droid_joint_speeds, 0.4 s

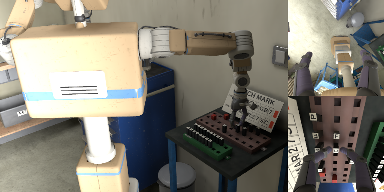R joints 62 81 -103 78 -49 4 -41, 233 -608 62, -1 1 -100, -64 77 1, 21, tips 0 -19 146, 0 19 146. L joints 126 3 -111 84 -76 38 -102, 398 98 388, 0 0 -100, 0 -100 0, 126, tips 0 75 146, 0 -74 147. Torso joints 703. Base. Camera -1058 -343 859, 89 11 -44, 9 -99 -8

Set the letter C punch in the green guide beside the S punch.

[-0.06, -0.07, -0.02, -0.08, 0.08, 0.03, 0.01, 0.83, 0.000, 0.000, 0.000, 0.000, 0.000, 0.000, 0.00, 0.00, 0.00, 0.00, 0.00, 0.00, 0.00, 0.00, 0.000, 0.000, 0.000, 0.000, 0.000, 0.000, 0.000, 0.000, 0.000, 0.000]
